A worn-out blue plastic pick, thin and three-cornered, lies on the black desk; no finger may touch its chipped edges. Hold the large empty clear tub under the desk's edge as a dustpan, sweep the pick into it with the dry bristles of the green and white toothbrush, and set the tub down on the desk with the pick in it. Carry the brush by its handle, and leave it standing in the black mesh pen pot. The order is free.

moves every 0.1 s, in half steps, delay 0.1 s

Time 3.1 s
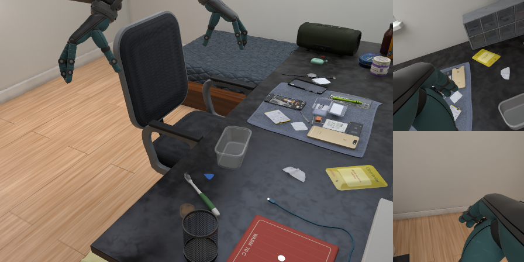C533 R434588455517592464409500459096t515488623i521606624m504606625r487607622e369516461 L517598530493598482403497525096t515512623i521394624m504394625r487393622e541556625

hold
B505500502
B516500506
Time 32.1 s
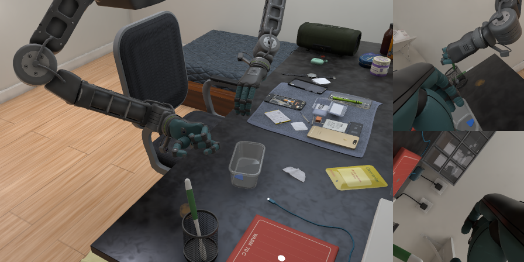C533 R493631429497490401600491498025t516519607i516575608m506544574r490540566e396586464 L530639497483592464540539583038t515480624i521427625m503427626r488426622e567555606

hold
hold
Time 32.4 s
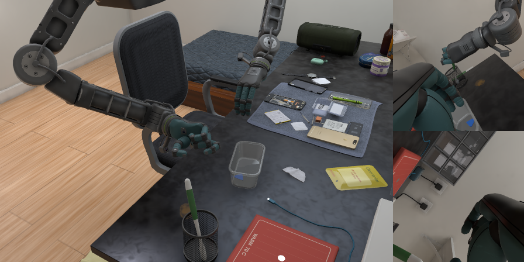C533 R493631429497490401600491498025t516519607i516575608m506544574r490540566e396586464 L530639497483592464540539583038t515480624i521427625m503427626r488426622e567555606

hold
hold
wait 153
done
